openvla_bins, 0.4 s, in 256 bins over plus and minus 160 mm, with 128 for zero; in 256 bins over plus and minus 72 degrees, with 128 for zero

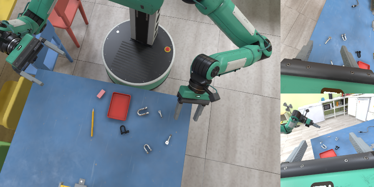R -293 -85 676, 86 50 -2, -49 83 -25, 110. L 176 89 794, -21 86 47, -96 -10 -25, 72. Camera 1727, 1 -27 -96

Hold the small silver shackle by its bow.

128 128 128 128 128 128 255 87 158 137 153 125 115 139
